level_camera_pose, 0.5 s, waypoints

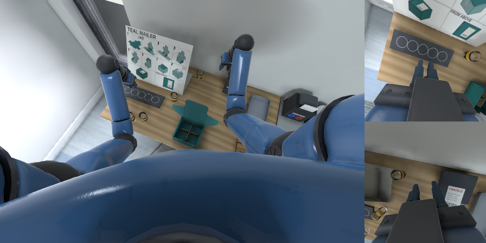R 248 621 591, -6 94 33, 100 7 -2, 34. L -270 614 459, 7 95 29, 98 0 -22, 14. Base. Camera 1562, 0 93 37, 100 0 0
R562655398494594533600507498034 L433653365507595529598500478014 B500500500

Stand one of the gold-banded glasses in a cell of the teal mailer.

R543660404495598522599507491034
